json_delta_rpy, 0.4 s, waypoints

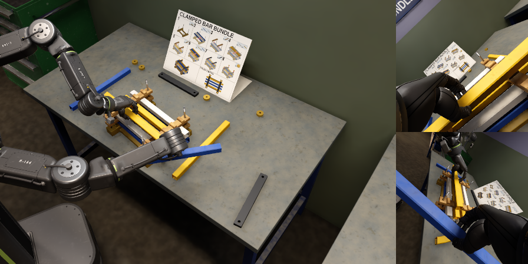R 611 -316 203, 0 0 -100, 27 96 0, 20, tips 12 23 104, 20 56 105, 5 56 105, -8 36 47, -19 35 43. L 566 -38 167, 23 8 -97, -93 -29 -24, 20, tips 13 -23 104, 20 -56 105, 5 -56 104, -8 -36 47, -18 -35 43. Base. Camera 370 -1056 1190, 28 60 -75, 89 -45 -2

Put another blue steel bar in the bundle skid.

{"right": {"position": {"x": -0.4, "y": 0.4, "z": 1.7}, "grip": 0.07, "thumb": {"thumb_x": 0.9, "thumb_y": 16.9, "thumb_z": -5.1}, "index": {"index_x": -1.0, "index_y": -8.1, "index_z": -2.3}, "middle": {"middle_x": 0.2, "middle_y": -8.2, "middle_z": -2.7}, "ring": {"ring_x": -0.1, "ring_y": 0.2, "ring_z": -0.2}, "little": {"little_x": 0.6, "little_y": -0.9, "little_z": 0.8}}, "left": {"position": {"x": -0.1, "y": 0.7, "z": -9.7}, "rotation": {"roll": -0.1, "pitch": -0.4, "yaw": 0.0}, "grip": 0.07, "thumb": {"thumb_x": 0.7, "thumb_y": -16.1, "thumb_z": -5.0}, "index": {"index_x": -1.0, "index_y": 8.0, "index_z": -2.2}, "middle": {"middle_x": -0.2, "middle_y": 7.6, "middle_z": -3.2}, "ring": {"ring_x": -0.1, "ring_y": 0.8, "ring_z": 0.5}, "little": {"little_x": 0.5, "little_y": 0.8, "little_z": 0.7}}, "base": {"forward": -0.3, "left": -0.1, "turn_left": 0.0}}
